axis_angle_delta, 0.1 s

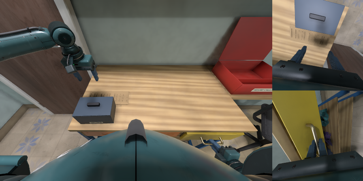R 243 -429 689, 84 1 -55, -55 1 -84, 10. L 471 239 975, 10 0 -99, 0 100 0, 73. Base. Head 0 49. Camera 107 0 1296, 66 0 -75, 0 -100 0

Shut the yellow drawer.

right position: 0.3 0.0 0.0; rotation: 0.95 -0.02 -0.32 0.6; gripper: 0.7
left position: 0.0 0.0 0.0
base: 0.0 0.0 0.0
